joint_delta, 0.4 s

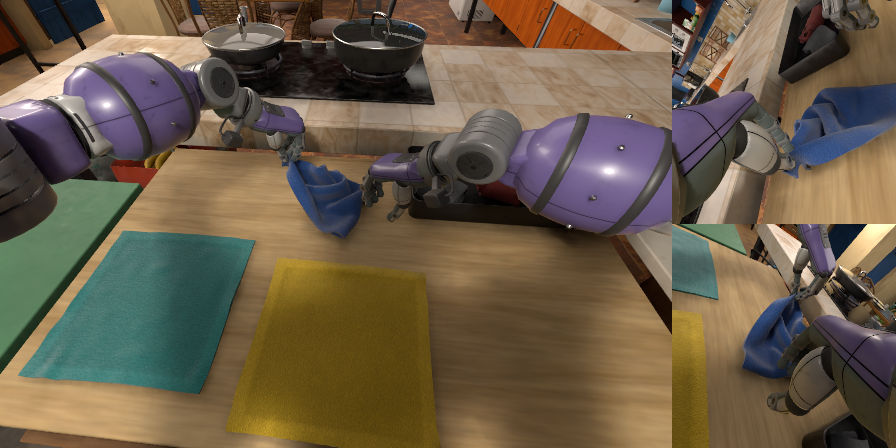R joints 99 47 -84 103 -113 44 -165, 553 -84 913, 7 7 -100, 70 70 10, 34, tips 15 22 125, 21 71 125, 4 71 125, -13 71 122. L joints 108 27 -90 57 104 -43 -47, 696 102 925, 24 4 -97, -44 89 -7, 0, tips 15 -40 125, 21 -55 125, 2 -51 127, -13 -47 122. Torso joints 427. Base. Head 0 49. Camera 166 0 1306, 66 0 -75, 0 -100 0

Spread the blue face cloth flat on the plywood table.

R500499500500500500500499t500499500i500500500r500500500 L499499500499501500499500t502475490i499512495m502510495r500500500 B500500500 E500500
